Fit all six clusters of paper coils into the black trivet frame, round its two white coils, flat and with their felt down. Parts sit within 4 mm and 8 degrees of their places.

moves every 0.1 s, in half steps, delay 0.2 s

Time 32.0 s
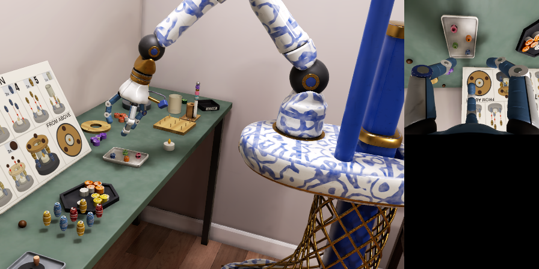C522 R450623552470595498437479425065t500460647i535520647m465520646e529510566

B526490490
B532488487
B537486485
B540485484
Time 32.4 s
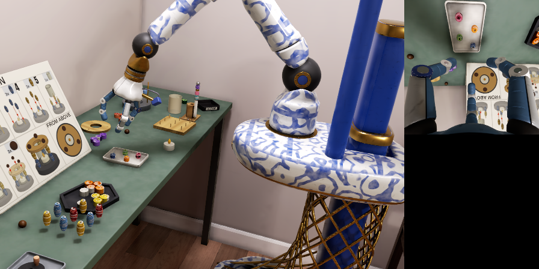C522 R443623558470595499436479426065t500460647i535520647m465520646e523510571

B541484484
B541484484
B539485484
B536486485
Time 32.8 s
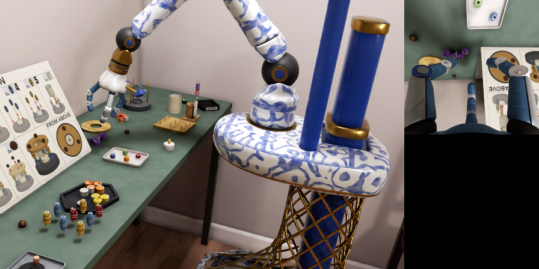C522 R428623575470595500433479429065t500460647i535520647m465520646e508510583

B532488488
B525491490
B518493493
B510496496
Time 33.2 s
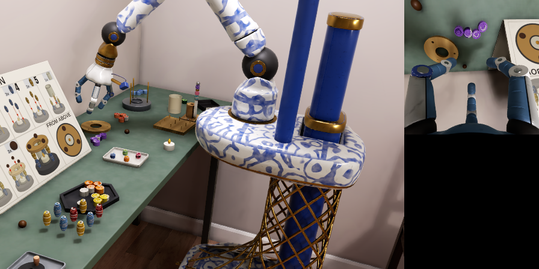C522 R415623591470596501430479432065t500460647i535520647m465520646e495510596

hold
hold
hold
hold
